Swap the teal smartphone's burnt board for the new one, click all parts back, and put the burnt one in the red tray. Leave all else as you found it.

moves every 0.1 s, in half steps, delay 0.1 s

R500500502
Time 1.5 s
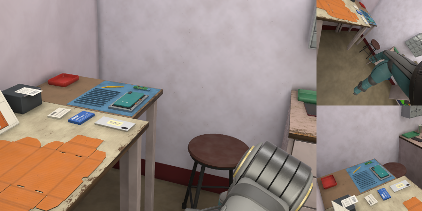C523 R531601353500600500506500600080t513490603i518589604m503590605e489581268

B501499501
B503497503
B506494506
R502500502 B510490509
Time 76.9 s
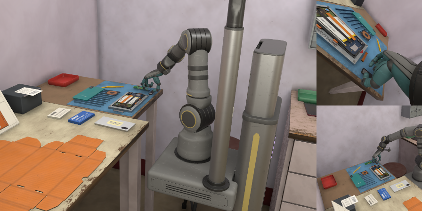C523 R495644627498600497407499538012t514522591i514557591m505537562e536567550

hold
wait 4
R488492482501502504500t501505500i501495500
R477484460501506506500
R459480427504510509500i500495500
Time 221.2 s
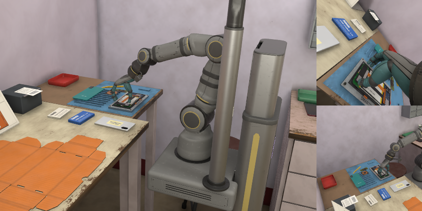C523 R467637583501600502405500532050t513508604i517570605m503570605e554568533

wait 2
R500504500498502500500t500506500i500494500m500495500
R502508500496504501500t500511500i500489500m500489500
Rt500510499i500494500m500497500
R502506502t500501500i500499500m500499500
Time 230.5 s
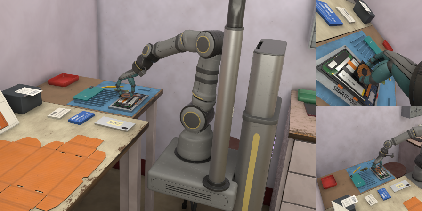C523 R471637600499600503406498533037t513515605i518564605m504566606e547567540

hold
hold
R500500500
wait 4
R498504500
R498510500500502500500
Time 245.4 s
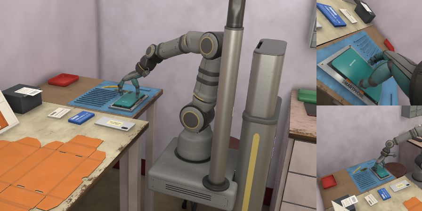C523 R474637599499600500406499534058t513505605i517576606m504577605e549567537

R498502502i500497500m500496500
R500506502t500501500i500501500m499500500
R500510500t500510499i500496500m500496499
R500512500t500501500i500498500m500498500
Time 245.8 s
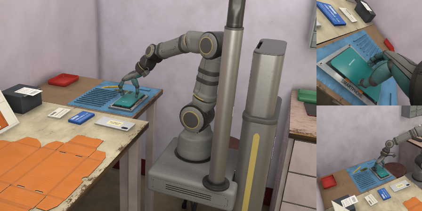C523 R474637599500600500406500534053t513507605i517573606m503572605e549567537

R498514500t500509500i500494500m500496500
R498516500t500496500i501500500m500501500
R498518502m500501500
R500522502t500495500
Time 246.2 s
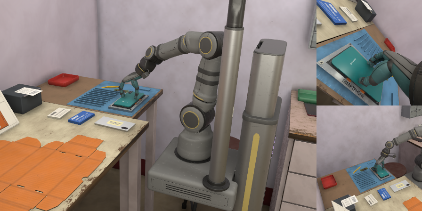C523 R474639599500600500406500534045t513512604i517569606m504570605e549567538

R500526500t500495500i500503500
Rt499494500
R500522500
R500512500t499493501i500504500
R500498500t499492501m500502501
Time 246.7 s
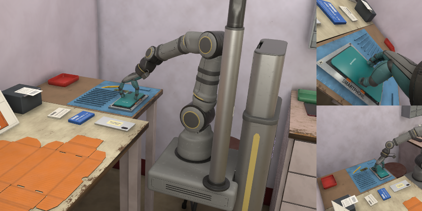C523 R473639599499600500406499534045t513511604i518569605m504570605e548567538

R502482500
R502468500t499491500i500503500
R500456500t500497500i500499500
R500456500t500503500m500499500
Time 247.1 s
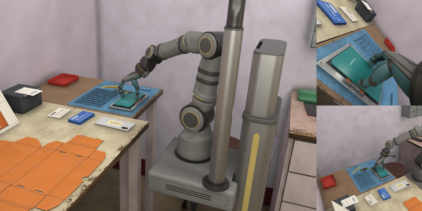C523 R474638599500600500406500534054t512505605i518572605m504571606e549567537

R498468502
Ri500499500
hold
Rt500501500
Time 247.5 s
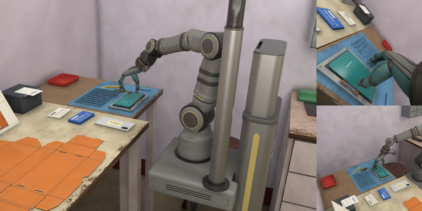C523 R474632599500600500406500534052t512507605i518571605m504571606e550567536

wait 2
Rm500500499
Rt500499500i499503501m500496498
Rt500493500i498509501m500484491
Rt500487499i496514499m501469474
Rt500484499i496514498m501472467
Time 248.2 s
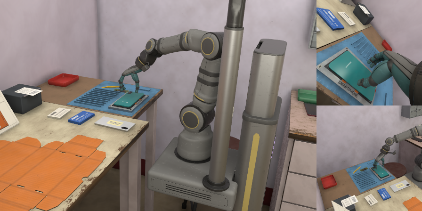C523 R474632599500600500406500534051t512506605i517575606m504564602e550567536

Rm502485469
hold
hold
Rm500500497
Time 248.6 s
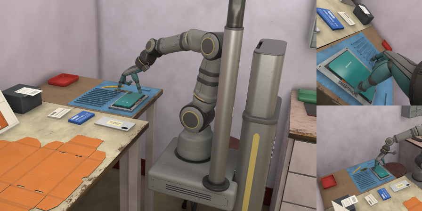C523 R474632599500600500406500534060t512491604i513589604m505537565e550567536

Rt500506501i499493501
R494502511500498500500t500509499i499488496
R489504525t500512494i500484489
R479508552498496502500t500512488i500488487
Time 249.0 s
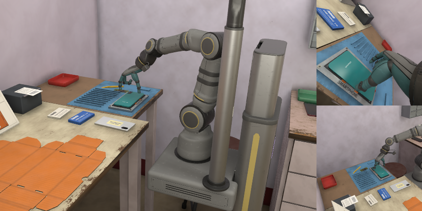C523 R473632600500600500406500534047t512498604i512578603m505537563e550567537

R468510577498494502500t501510488i501490491
R460512597499494504500t501511492i501490497
R455514610499492504500t501511496i501490499
R452516615499492504500t501510499i502488500
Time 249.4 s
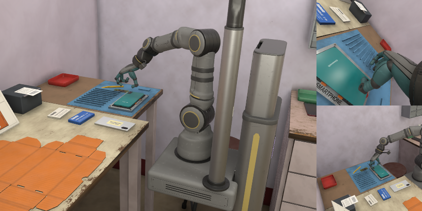C523 R469633611499600499405499531025t513512591i513563592m505537563e541566543

R452518617499492504500t501511499i501495500
R461522599499494504500i501495500
R469526574499496504500i500496500
R483520545i500498499
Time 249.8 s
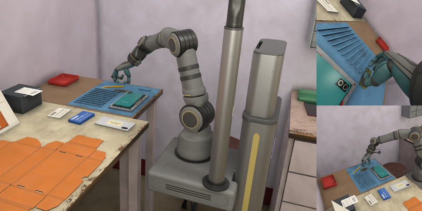C523 R462636628497600498404498527009t514524590i515555592m505537563e524570555

R491512523t500503498i501491496m500500498
Rt500499500i500499500m500499500
Rt500501500i500498500
Rt501510497i501493497m500500499
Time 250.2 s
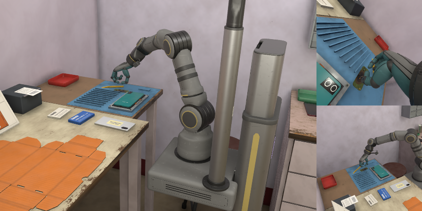C523 R460638632496600497404497527005t515526590i515549590m505536562e519573560

Rt500501501i500501501m500501500
Rt500499501i499504502m500500501
Rm500500501
hold
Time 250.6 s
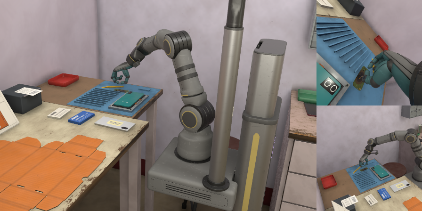C523 R460638632496600498404497527003t515528590i515550591m505537562e519573560

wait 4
R500506500
R500514500
R500526500
R500534500500502500500
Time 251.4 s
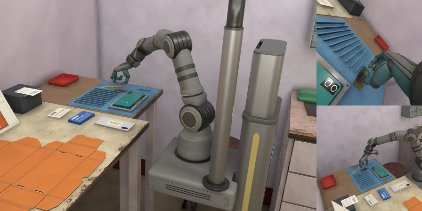C523 R460638632496600498404497527004t515527590i515552592m505537562e519573560

R500540498
R500540498
R500532498
R500522500
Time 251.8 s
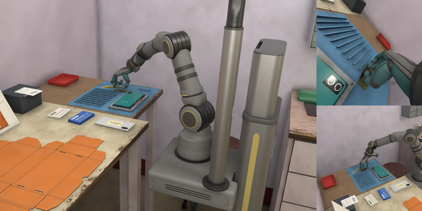C523 R460644632496600498404497527004t515527590i515552592m505537562e519574561

hold
hold
R500502500
hold
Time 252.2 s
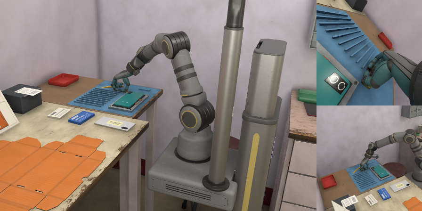C523 R460647631496600498404497527004t515527590i515552592m505537562e518574562

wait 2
Rt500506500i501495500
hold
Ri501495500
Rt500499500i500499500
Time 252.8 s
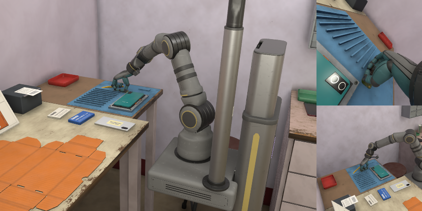C523 R460647631496600498404497528000t515531591i516549592m505537562e518574562

Rt500501498i500497498m500500499
Rm500500497
Rt500503499
Rm500500497
